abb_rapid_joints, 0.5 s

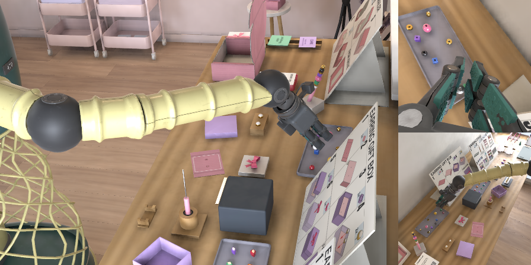R joints 89 28 83 66 91 45 1, 1053 -82 107, 48 36 -80, 61 -79 1, 12. Torso joints 603. Camera 1056 -1343 945, -20 82 -54, 98 19 -8
MoveAbsJ [88.6,28.0,82.9,66.5,90.7,45.2,1.0], vmax, fine, tool0;
g_MoveTo 12.3;
Set_torso [602.9];

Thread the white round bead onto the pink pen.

MoveAbsJ [94.7,40.8,79.1,88.2,74.3,49.4,33.4], vmax, fine, tool0;
g_MoveTo 9.0;
Set_torso [607.1];
